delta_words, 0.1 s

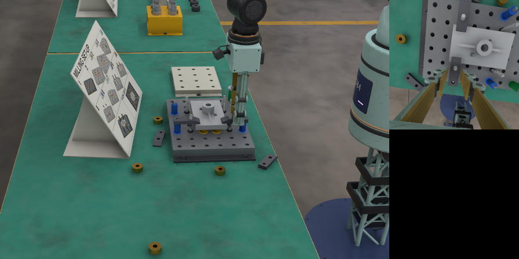R 157 824 1509, 0 100 0, -11 0 99, 37. Camera 904, 2 50 86, 100 -3 0

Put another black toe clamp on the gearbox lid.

R up 3
